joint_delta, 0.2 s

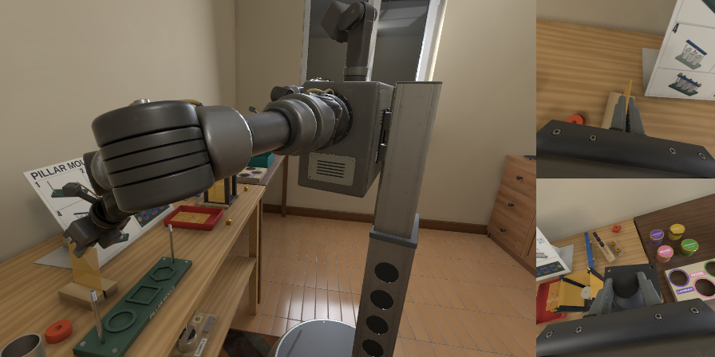R joints 107 48 -105 125 -56 -32 -36, 590 -234 1044, 70 21 -68, 28 -96 0, 41. L joints 102 90 -120 118 -37 -32 -67, 484 559 919, 65 15 -74, 18 -98 -4, 3. Torso joints 720. Base. Camera -134 827 1267, 46 -84 -30, -87 -49 2

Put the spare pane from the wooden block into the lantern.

R501500500501500500501460 L501500501500498501498497 B500500500
